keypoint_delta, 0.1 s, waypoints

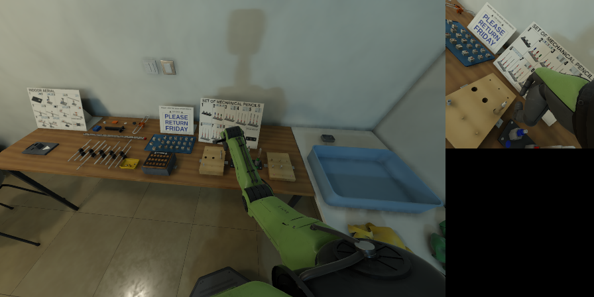R 10 598 608, -1 100 9, -17 -9 98, 7, tips 18 31 107, 18 63 108, 6 43 74, -10 40 66. Base. Head -17 45. Camera 737, 0 71 70, 100 0 0

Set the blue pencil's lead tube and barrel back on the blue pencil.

R495501501500499504501500495t500500500i500500500m500500500r500500499 B500500500 E502501
